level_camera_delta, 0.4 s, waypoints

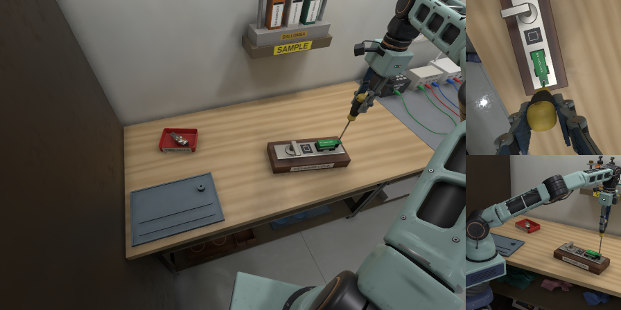R 413 464 591, -3 100 -1, -14 0 99, 31. Base. Head 12 51. Camera 735, 0 78 63, 100 0 0

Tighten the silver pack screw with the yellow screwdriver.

R500501500500495499469 B500500500 E499500
